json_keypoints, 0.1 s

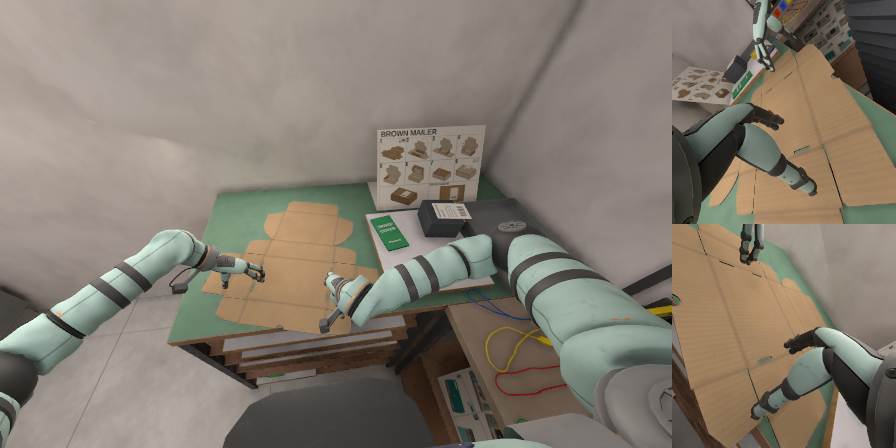R 371 -48 52, 2 0 -100, 96 26 2, 81, tips 13 -10 103, 18 89 104, 3 90 105. L 450 198 52, -1 -1 -100, -11 99 -1, 81, tips 13 10 103, 18 -89 104, 3 -90 105. Base. Head -8 44. Camera 101 -10 633, 68 -10 -73, -14 -99 1
{"right": {"points": [369.4, -48.4, 171.8, 322.7, -61.2, 51.0, 419.7, -34.8, 52.6], "thumb": [12.7, -10.4, 103.3], "index": [17.8, 89.0, 104.3], "middle": [3.4, 89.6, 105.3]}, "left": {"points": [451.1, 199.3, 172.4, 444.9, 248.2, 52.0, 455.6, 148.2, 52.8], "thumb": [12.7, 10.3, 103.3], "index": [17.8, -89.0, 104.3], "middle": [3.5, -89.5, 105.2]}, "base": [0.0, 0.0, 0.000], "head": [-0.138, 0.767]}

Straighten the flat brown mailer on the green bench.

{"right": {"points": [369.3, -48.6, 171.8, 322.6, -61.4, 51.0, 419.6, -34.9, 52.6], "thumb": [12.6, -10.3, 103.3]}, "left": {"points": [453.8, 207.5, 171.7, 448.6, 255.7, 51.0, 457.9, 155.6, 52.5]}, "base": [0.0, 0.1, 0.000], "head": [-0.136, 0.767]}
